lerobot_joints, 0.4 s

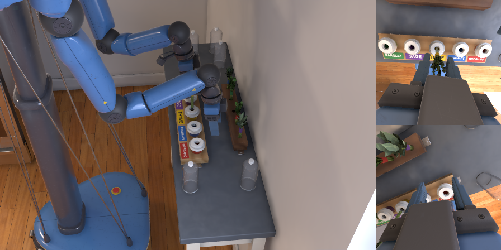R joints -9 9 101 -3 -103 22, 512 -163 1001, 14 -4 -99, -24 -97 0, 54. L joints -31 7 113 -5 -108 22, 447 17 1049, 21 -3 -98, -12 -99 0, 34. Torso joints 834. Base. Camera 309 -1296 2147, 7 71 -71, 100 -9 0
{"right_j1.pos": -8.7, "right_j2.pos": 9.2, "right_j3.pos": 101.2, "right_j4.pos": -3.4, "right_j5.pos": -102.6, "right_j6.pos": 21.6, "right_grip.pos": 58, "left_j1.pos": -31.0, "left_j2.pos": 6.7, "left_j3.pos": 112.9, "left_j4.pos": -5.2, "left_j5.pos": -108.3, "left_j6.pos": 21.8, "left_grip.pos": 36, "t1.pos": 834.5, "forward.pos": 0.0, "left.pos": 0.0, "turn_left.pos": 0.0}

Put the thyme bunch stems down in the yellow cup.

{"right_j1.pos": -8.7, "right_j2.pos": 9.2, "right_j3.pos": 101.2, "right_j4.pos": -3.4, "right_j5.pos": -102.6, "right_j6.pos": 21.6, "right_grip.pos": 58, "left_j1.pos": -31.1, "left_j2.pos": 4.5, "left_j3.pos": 107.7, "left_j4.pos": -5.0, "left_j5.pos": -101.0, "left_j6.pos": 22.5, "left_grip.pos": 32, "t1.pos": 834.5, "forward.pos": -0.1, "left.pos": 0.0, "turn_left.pos": 0.0}
